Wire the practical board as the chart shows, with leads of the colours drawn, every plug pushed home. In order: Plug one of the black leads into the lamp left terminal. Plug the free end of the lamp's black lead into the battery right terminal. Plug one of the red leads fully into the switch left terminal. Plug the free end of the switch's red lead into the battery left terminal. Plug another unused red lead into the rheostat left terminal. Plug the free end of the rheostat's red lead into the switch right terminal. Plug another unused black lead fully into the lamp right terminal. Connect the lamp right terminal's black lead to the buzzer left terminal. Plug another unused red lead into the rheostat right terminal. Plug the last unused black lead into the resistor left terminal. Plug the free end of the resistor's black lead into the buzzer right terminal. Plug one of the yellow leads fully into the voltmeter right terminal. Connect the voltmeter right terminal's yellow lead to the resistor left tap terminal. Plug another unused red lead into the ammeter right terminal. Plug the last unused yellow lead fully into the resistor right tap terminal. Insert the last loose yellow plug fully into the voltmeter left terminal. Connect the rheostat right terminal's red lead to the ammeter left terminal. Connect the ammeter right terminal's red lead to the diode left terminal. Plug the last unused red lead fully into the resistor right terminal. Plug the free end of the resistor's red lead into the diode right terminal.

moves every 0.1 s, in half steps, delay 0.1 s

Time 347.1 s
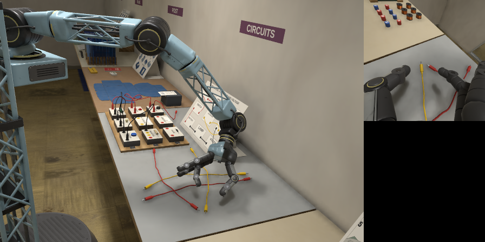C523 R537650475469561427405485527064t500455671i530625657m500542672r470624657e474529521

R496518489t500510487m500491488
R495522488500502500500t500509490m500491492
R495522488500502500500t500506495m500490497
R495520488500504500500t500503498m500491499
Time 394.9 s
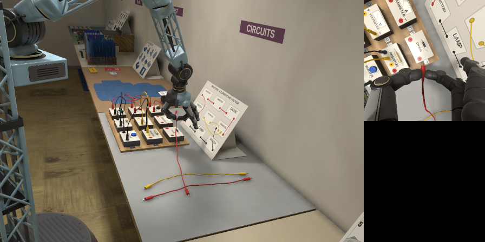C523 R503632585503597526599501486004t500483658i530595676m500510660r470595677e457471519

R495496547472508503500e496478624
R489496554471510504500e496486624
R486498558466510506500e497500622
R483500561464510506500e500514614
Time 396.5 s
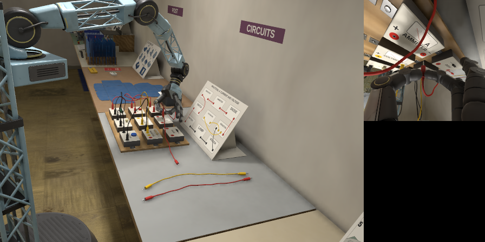C523 R485647630475576441592499460004t500483658i530594676m500510660r470595677e454514603

R498512499t500508495i500496501m500487492r500498500
R498504499500500500500t500507495i500499501m500488493
Ri500501500
Rr500501500
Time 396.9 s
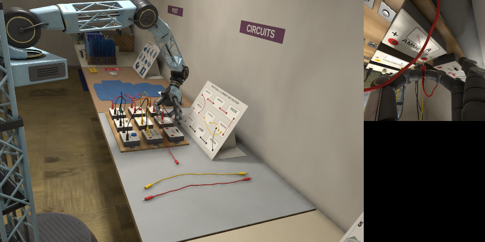C523 R484648630474576441592500460004t500483658i530593677m500510661r470593677e454516604

Ri500501499
hold
R500500500500502500500
R501502498494510501500
R504504498492520501500
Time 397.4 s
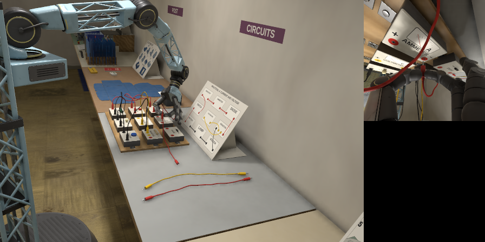C523 R485648630472575440590499457004t500483658i530593676m500510661r470594677e454517604

R504506498489524501500t500508495i500501500m500487492r500501499
R503504500489522501500t500510494m500484490
R502506501t500512493m500482488
R500506500497504500500t500514493m500478486
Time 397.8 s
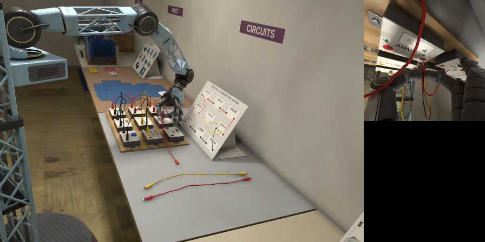C523 R485649630464571440583496445004t500483658i530595676m500510661r470595676e455525604

Rt500513493i500499500m500479487r500499500
Rt500510495i500497501m500484491r500497502
Rt500509496i500498501m500486492r500498501
Rt500509495i500500501r500499500
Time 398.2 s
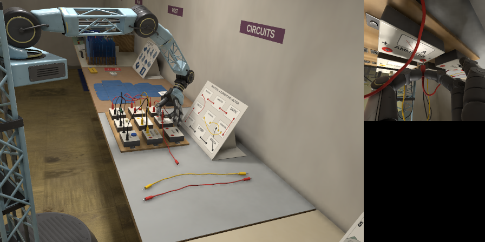C523 R485650630463571440583496445004t500483659i530592677m500510661r470593677e455525605

Ri500501500r500501500
R500502497
R498504496
R498508496
R498510499
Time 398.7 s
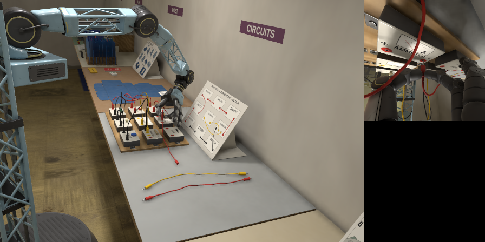C523 R485650629463571440583496445004t500483659i530593677m500510661r470594677e455525604

R500512500
R502510501t500510494i500501499m500484490r500500499
R500508500t500512494m500482489
Rt500513492m500479486r500501499
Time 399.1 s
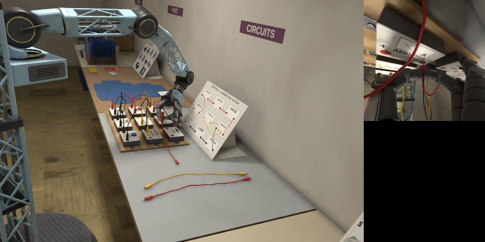C523 R485652630463571440583496445004t500483658i530594677m500510661r470593677e454527605

Rt500515491m500477484
Rt500516490m500475482
Rt500518489m500473480
R500504500
R500508500
